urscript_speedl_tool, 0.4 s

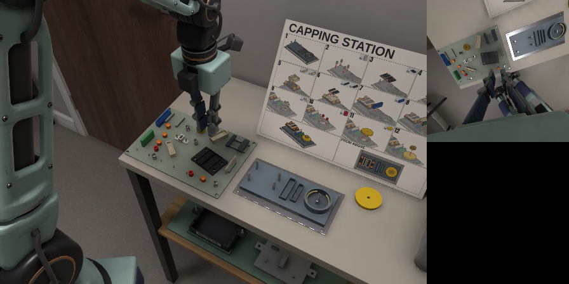R -51 600 594, 0 100 1, 80 1 -60, 18. Base. Camera 775, -5 74 67, 100 6 0

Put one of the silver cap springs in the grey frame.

speedl(in_tool([-0.045, 0.061, 0.175, 0.01, -0.01, 0.14]), a=5)
rq_move(223)
set_base([0.000, 0.000, 0.000])
